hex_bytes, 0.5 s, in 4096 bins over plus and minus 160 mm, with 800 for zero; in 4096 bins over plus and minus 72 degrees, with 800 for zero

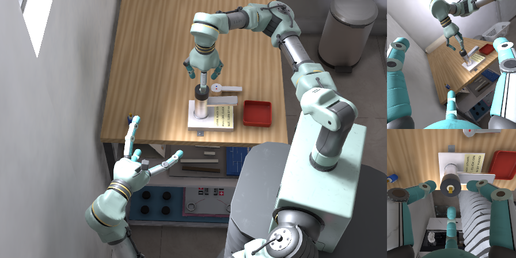R 50 1338 1129, -1 100 1, 85 1 -52, 60, tips 0 -38 146, 33 19 147, -33 19 147. L -96 1200 793, 41 7 91, 91 2 -42, 142, tips 0 82 147, 71 -41 147, -71 -41 147. Base. Camera 1535, 1 82 57, 100 -1 0

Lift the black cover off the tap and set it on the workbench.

7E78159E87FB8038EC9E88008248007CE7D97FF8317E3801801802801800800800000800800800800800800800800800800800800
